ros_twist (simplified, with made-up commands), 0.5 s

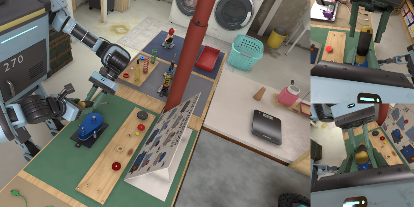R 454 -79 251, 13 80 -58, 99 -16 0, 60. L 460 -38 232, -13 -78 -61, -99 17 0, 31. Base. Camera 841 -521 884, -17 68 -71, 91 39 16

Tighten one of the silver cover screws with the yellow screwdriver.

right_twist: {linear: {x: 0.002, y: 0.015, z: -0.010}, angular: {x: 0.00, y: 0.00, z: 0.00}}
right_gripper: {position: 0.000}
left_twist: {linear: {x: 0.000, y: 0.000, z: 0.000}, angular: {x: 0.00, y: 0.00, z: 0.00}}
left_gripper: {position: 0.000}
cmd_vel: {linear: {x: 0.000, y: 0.000}, angular: {z: 0.000}}
